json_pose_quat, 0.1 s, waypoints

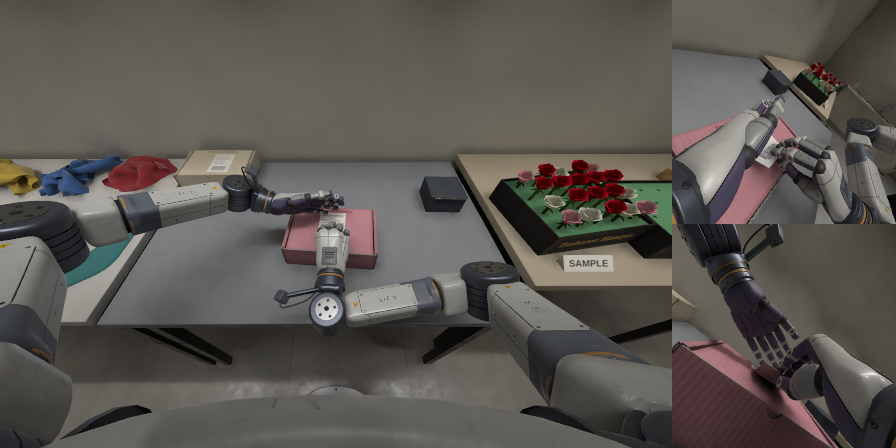R 504 17 111, 83 -9 -55, 56 4 83, 0, tips 16 42 124, 21 53 125, 4 52 125, -13 49 120, -28 51 109. L 503 36 147, -64 -69 -34, -76 64 11, 30, tips 55 -104 74, 27 -143 97, 4 -153 102, -18 -145 98, -40 -123 85. Base. Head 0 50. Camera 127 0 594, 65 0 -76, 0 -100 0
{"right": {"position": [0.504, 0.017, 0.111], "rotation": [0.367, 0.626, 0.620, 0.299], "gripper": 0.000, "thumb": [0.016, 0.042, 0.124], "index": [0.021, 0.053, 0.125], "middle": [0.004, 0.052, 0.125], "ring": [-0.013, 0.049, 0.120], "little": [-0.028, 0.051, 0.109]}, "left": {"position": [0.503, 0.036, 0.147], "rotation": [0.539, 0.374, -0.728, 0.200], "gripper": 0.030, "thumb": [0.055, -0.104, 0.074], "index": [0.027, -0.143, 0.097], "middle": [0.004, -0.153, 0.102], "ring": [-0.018, -0.145, 0.098], "little": [-0.040, -0.123, 0.085]}, "base": [0.000, 0.000, 0.000], "head": [0.001, 0.869]}

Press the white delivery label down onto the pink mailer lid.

{"right": {"rotation": [0.368, 0.623, 0.622, 0.298], "thumb": [0.017, 0.051, 0.121], "index": [0.021, 0.047, 0.122], "middle": [0.004, 0.048, 0.123], "ring": [-0.012, 0.050, 0.121]}, "left": {"position": [0.503, 0.028, 0.135], "rotation": [0.540, 0.372, -0.729, 0.198], "thumb": [0.056, -0.104, 0.075], "ring": [-0.017, -0.144, 0.098], "little": [-0.040, -0.123, 0.084]}, "base": [0.000, -0.001, 0.000], "head": [-0.002, 0.869]}
